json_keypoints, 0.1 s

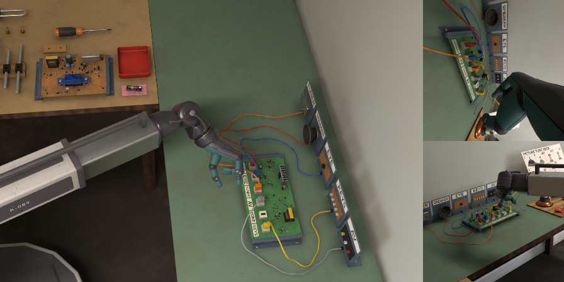R 774 -118 145, -26 -68 -68, 94 -34 -2, 21, tips 15 20 122, 15 75 123, 6 37 87, -9 32 78, -19 33 70. Base. Camera 333 -633 1396, 31 44 -84, 88 -48 7
{"arm": {"points": [805.1, -35.9, 226.8, 755.2, -111.3, 145.3, 793.4, -124.9, 144.6], "thumb": [15.2, 20.2, 121.9], "index": [14.9, 74.9, 123.1], "middle": [6.4, 36.6, 86.5], "ring": [-8.6, 31.6, 78.3], "little": [-18.6, 32.7, 70.4]}, "base": [0.0, 0.0, 0.000]}

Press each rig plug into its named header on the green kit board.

{"arm": {"points": [776.5, -33.8, 235.7, 725.3, -108.9, 154.6, 764.1, -122.9, 153.7], "thumb": [15.3, 20.0, 122.0], "index": [14.8, 75.2, 123.1], "middle": [6.4, 36.6, 86.6], "little": [-17.5, 32.5, 70.0]}, "base": [0.1, 0.0, 0.000]}
